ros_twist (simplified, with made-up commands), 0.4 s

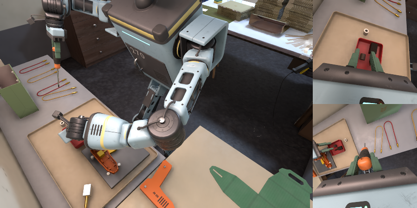R 391 -304 270, 34 7 -94, -13 -98 -12, 32. L 525 -33 64, 0 -70 -71, -100 -4 4, 32. Base. Camera 606 555 712, -50 -49 -71, -70 71 1

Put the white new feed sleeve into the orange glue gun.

right_twist: {linear: {x: 0.000, y: 0.000, z: 0.000}, angular: {x: 0.00, y: 0.00, z: 0.00}}
right_gripper: {position: 0.001}
left_twist: {linear: {x: 0.003, y: -0.041, z: 0.018}, angular: {x: 0.05, y: 0.88, z: 0.96}}
left_gripper: {position: 0.032}
cmd_vel: {linear: {x: 0.000, y: 0.000}, angular: {z: 0.000}}
